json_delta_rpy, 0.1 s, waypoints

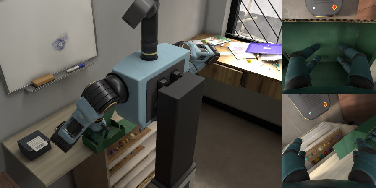R 233 -211 899, 19 38 -91, 42 80 42, 112, tips 19 -73 127, 19 73 127, -19 73 127, -19 -73 127. L 358 45 868, 4 0 -100, 5 100 0, 43, tips 19 30 131, 19 -30 131, -19 -30 131, -19 30 131. Base. Camera -526 713 1865, 55 -63 -55, -76 -65 0

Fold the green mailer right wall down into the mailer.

{"right": {"position": {"x": -7.7, "y": 5.0, "z": -12.1}, "rotation": {"roll": 1.8, "pitch": -1.1, "yaw": -3.3}, "grip": 0.96, "thumb": {"thumb_x": 0.0, "thumb_y": 10.9, "thumb_z": 3.4}, "index": {"index_x": 0.0, "index_y": -11.2, "index_z": 3.6}, "middle": {"middle_x": 0.0, "middle_y": -10.2, "middle_z": 3.6}, "ring": {"ring_x": 0.0, "ring_y": 11.3, "ring_z": 3.6}}, "left": {"position": {"x": -0.3, "y": 0.9, "z": -7.8}, "rotation": {"roll": -0.6, "pitch": 0.0, "yaw": 0.1}, "grip": 0.44, "thumb": {"thumb_x": 0.0, "thumb_y": 0.7, "thumb_z": 0.7}, "index": {"index_x": 0.0, "index_y": -5.9, "index_z": 1.1}, "middle": {"middle_x": 0.0, "middle_y": -0.1, "middle_z": -0.1}, "ring": {"ring_x": 0.0, "ring_y": 0.1, "ring_z": -0.1}}, "base": {"forward": -0.2, "left": 0.0, "turn_left": 0.0}}
